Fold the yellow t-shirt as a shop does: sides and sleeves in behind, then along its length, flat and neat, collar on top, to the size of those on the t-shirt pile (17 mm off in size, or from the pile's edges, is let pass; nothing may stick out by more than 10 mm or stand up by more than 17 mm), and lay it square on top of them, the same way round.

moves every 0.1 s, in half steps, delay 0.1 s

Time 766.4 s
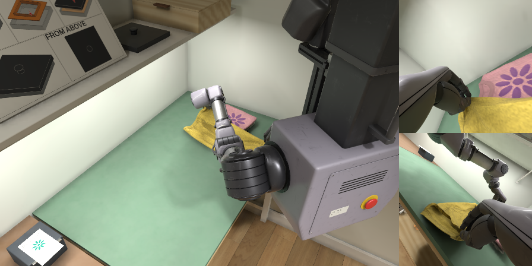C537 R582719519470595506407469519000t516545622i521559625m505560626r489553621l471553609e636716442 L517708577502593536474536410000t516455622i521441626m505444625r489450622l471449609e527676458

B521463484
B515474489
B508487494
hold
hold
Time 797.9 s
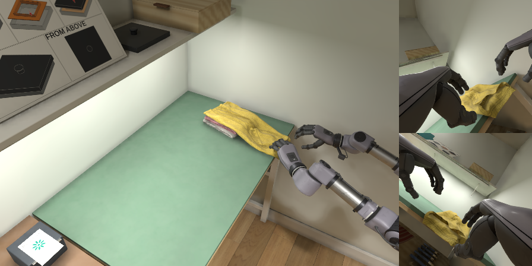C537 R616725529427561530443421524049t515515624i523578625m505579625r486579622l465579610e720709452 L587718502479562576516579440049t515485624i523421625m505421625r486421622l465421609e658706395

R498516499506502514500t500499500m500501500r500502500l500501500 L505530506516504503500i500499500m500498500r500499500l500499500
R496516499504500514500l500501500 L505526506515504505500m500499500l500499500
R496514499505500512500 L507526506513504504500r500499500
R498512501505500510500 L506522508512502502500
R495512503503500509500 L503520509510502501500
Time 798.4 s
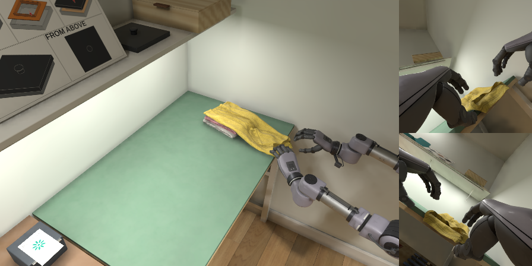C537 R614729529420549535455413519051t515514624i523580625m505580625r486581622l465580610e726710459 L589726504479549585512587452051t515486624i523420625m505420625r486420622l465420609e650706391

R489512507502498507500 L500520515508500502500
R484508512502498507500 L499520518506500502500
R481506515502500507500 L496516520506502502500
R480504517 L496512520
R478502517 L494506519502500501500
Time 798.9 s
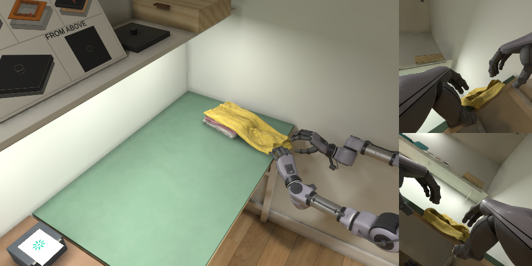C537 R611731532418544536459410518051t515514624i523580625m505580625r486581622l465580610e724706467 L589731508479544587510590457051t515486624i523420625m505420625r486420622l465420609e644702394

R478498517 L496500520
R478498517 L498500520
R478498518500500500500 L498500520
R480498517 L495498517
R483496514 L496498513
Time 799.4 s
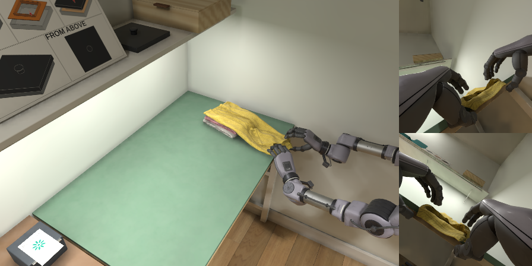C537 R605731536418544536460410518051t515514624i523580625m505580625r486581622l465580610e716699475 L588731513479544587510590458051t515486624i523420625m505420625r486420622l465420609e637694401

R488494511 L498494508
R491492508t500501500i500499500m500499500r500499500 L499492504t500499500r500502500l500501500
R494490507l500499500 L499486504i500501500m500501500r500501500
R494488505t500502500i500498500m500498500r500498500 L497482503t500498500i500502500m500502500r500501500
R494484505t500503500m500499500r500496500l501496500 L498482501t500496500m500501500r500504500l501504500
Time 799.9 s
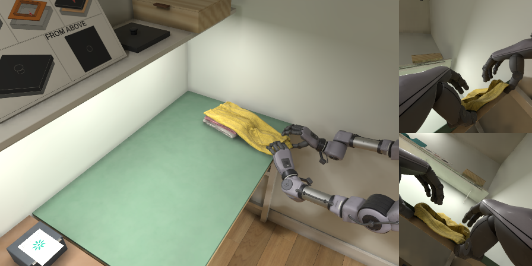C537 R602729539418544536460410518050t515514624i523579625m505579625r486580622l465580610e712693480 L587728515479544587510590457050t515486624i523421625m505420625r486421622l465420609e635691403

R497486503t500508500i500496500m500498500r501494500l501494500 L498484501t500492500i500504500m500502500r501506500l501505500
R498488501t499500500i500499500m500499500r500498500l500499500 L498486501t500498500i500502500m500502500r500502500l500502500
R498490501t500504500i500497500m500498500r500496500l500498500 L498484501t500497500i500503500r500503500l501503500
R498488501t500499500i500499500r500501500l500501500 L495486503t500492498i500505499m500504499r500504500l501504500
R499490502t500502500r500498500l500498500 L495492503
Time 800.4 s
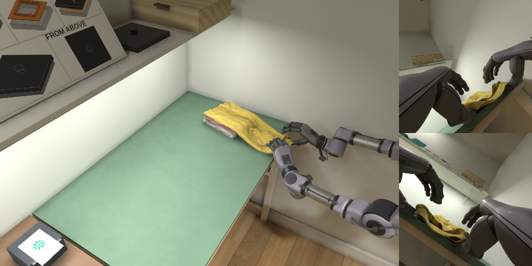C537 R602726540418544536460410518043t515519625i523576625m505577625r487575622l466576610e713694478 L586724516479544587510590457043t516481624i523424625m505423625r487425622l466425609e639695401

R498494501t500507499i500497500m500498500r500496500l501495500 L495496503t500490498i500505499m500504499r500504500l501504500
R498498501t500501500i500498500m500497500r500499500l500499500 L495500503t500504502i500499501m500501501r500498500l500498500
R499496502t500503500i500498500m500499500r500497500l501497500 L494500507t499506502
R499496502t500498500m500499500r500501500l500501500 L493500508i500498501m500500501r500498500l500498500
R499498502m500498500 L493502508t500502500m500501500
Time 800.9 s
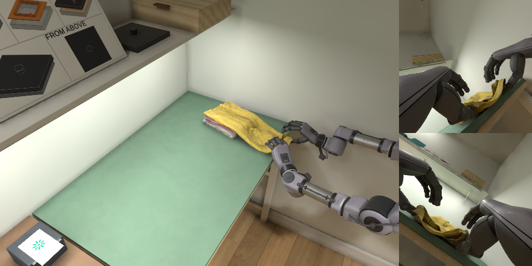C537 R601724540418544536460410518037t515522624i523573625m505575625r487572622l467573610e713695478 L585724517479544587510590457037t515479625i523427625m505426626r487427622l466426609e636691403

Ri500499500m500498500 L492500506i500501500
L492500506
L494500505
L495498503e481468515
R499500502 Le486476511
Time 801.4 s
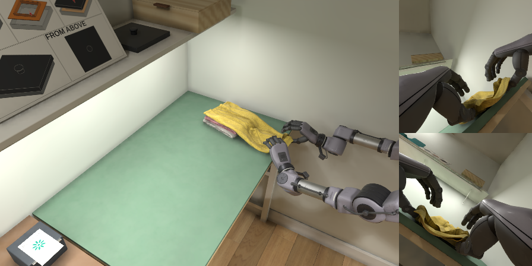C537 R601724540418544536460410518037t515521624i523572625m505573625r487573622l466573610e713694478 L583723518479544587510590457037t515479624i523428625m505427625r487427622l466427609e631684407

hold
hold
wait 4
Rt500501500i500499500m500498500r500498500l500499500 Lt500499500i500502500m500502500r500502500l500501500
Rt500503500m500499500r500496500l501496500 L499502502498500499500t500496500r500505500l501504500e494486505
R500502500t501512498i500494499m500497499r501494500l501494500 L501504502496500499500t501488498i499506499m500504499r501506500l501506500e488474511
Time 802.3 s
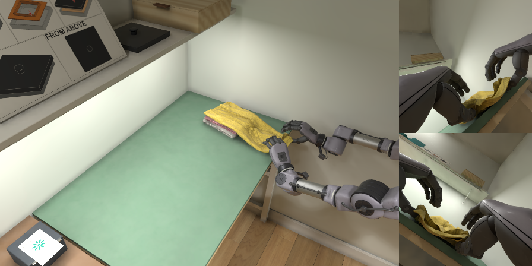C537 R601724541418544536460410518036t515521624i523572625m505572625r487572622l466573610e712694478 L583724518479544587510590457035t515479624i523429625m505428625r487428622l467427609e628680409

R500502500499500498500t500502500i500498500m500498500r500497500l500499500 L501502502496500499500t500498500i500503500m500503500r500502500l500502500e488472513
Rt500503500i500496500m500495500r500497500l500498500 L501500502496500499500t500498500i500503500m500504500r500502500l501503500e491478510
R501502498t500502500m500499500r500497500l501497500 L502502501496500499500t500498500i500502500m500501500r500504500l501504500
R500504500501500498500t501513497i499493499m500497499l501495500 L500502500496500499500t500501500i500501500m500501500r500501500l500502500
Rt500500501i500499500m500498500r500497500l501497500 L500502500t500498500i500504500m500504500r500504500l501503500
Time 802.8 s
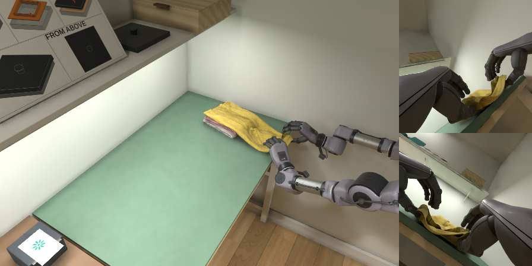C537 R601724540418545535459411518026t515527624i522567625m505568625r487567622l467569610e713694478 L583724519479547586511588454025t515473624i522433625m505432625r487433622l468433609e626675411

R502502501499500498500t499500501i500497500m500496500r500497500l501497500 L499500502496500499500t499498500i500504500m500505500l501502500
Rt499498502i500497501r500496500l501496500 L502502501i500505500m500505500r500505500l501504500
Rt500502500m500496500 L502502501498500499500t500497500m500504500
R500502500t500504500i500495500m500496500r500497500l501496500 L500502500498500499500t500497500i500504500m500504500r500504500l501504500
R502504499t500504500i499494500m500496501r501494500l501495500 L500502500i500505500m500505500r500505500l501505500
